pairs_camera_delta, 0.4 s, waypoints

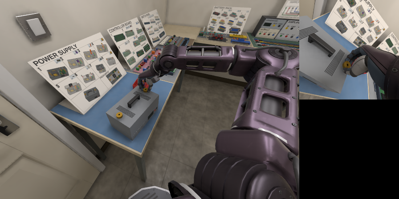R -18 -49 538, 0 70 72, -82 -40 40, 16, tips 11 25 104, 20 54 105, 5 54 105, -8 34 50, -18 33 45. Base. Head -31 46. Camera 482, 0 -70 -72

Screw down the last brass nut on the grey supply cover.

position x=+0 y=+0 z=-1 rotation rx=-0.1 ry=+33.0 rz=+34.3 grip=-14 thumb thumb_x=+3 thumb_y=+13 thumb_z=-4 index index_x=-1 index_y=-6 index_z=-2 middle middle_x=+0 middle_y=-8 middle_z=-3 ring ring_x=+0 ring_y=+1 ring_z=-2 little little_x=+0 little_y=+1 little_z=-1 | base forward=+0 left=+0 turn_left=+0.0
